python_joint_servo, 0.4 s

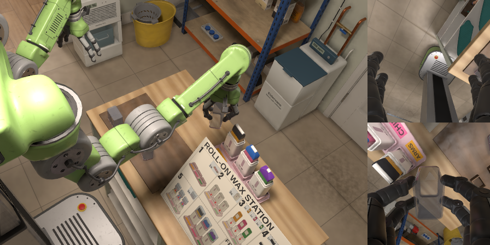R joints 1 20 61 32 118 150 -18, 602 -203 226, -2 0 -100, -71 70 1, 33, tips 18 -24 146, 18 25 146, -18 25 146, -18 -24 146. L joints 26 -37 91 63 110 160 -161, 392 348 195, 0 0 -100, 42 -91 0, 126, tips 18 74 147, 18 -74 147, -18 -74 147, -18 74 147. Torso joints 818. Base. Camera 14 -590 1133, 42 38 -82, 77 -63 10
right.servo_j([0.013, 0.341, 1.062, 0.567, 2.061, 2.625, -0.314])
right.gripper.move(0.033)
right.move_thumb(0.018, -0.024, 0.146)
right.move_index(0.018, 0.025, 0.146)
right.move_middle(-0.018, 0.025, 0.146)
right.move_ring(-0.018, -0.024, 0.146)
left.servo_j([0.451, -0.650, 1.590, 1.105, 1.915, 2.788, -2.810])
left.gripper.move(0.126)
left.move_thumb(0.018, 0.074, 0.147)
left.move_index(0.018, -0.074, 0.147)
left.move_middle(-0.018, -0.074, 0.147)
left.move_ring(-0.018, 0.074, 0.147)
torso.move(0.818)
base.move(0.000, 0.000, 0.000)

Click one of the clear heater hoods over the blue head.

right.servo_j([0.155, 0.538, 1.000, 0.397, 2.140, 2.521, -0.695])
right.gripper.move(0.018)
right.move_thumb(0.018, 0.008, 0.130)
right.move_index(0.018, -0.021, 0.120)
right.move_middle(-0.018, -0.021, 0.119)
right.move_ring(-0.018, 0.020, 0.121)
left.servo_j([0.450, -0.651, 1.591, 1.104, 1.914, 2.788, -2.810])
